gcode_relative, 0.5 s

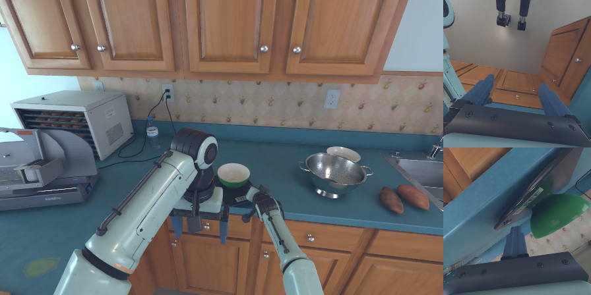R 726 -37 51, 89 15 -42, 7 89 45, 0. L 349 102 233, 0 0 -100, 0 100 0, 94. Camera 47 12 633, 87 12 -49, 13 -99 0

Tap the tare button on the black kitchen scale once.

T1 G91 G1 X0.4 Y0.1 Z-11.1
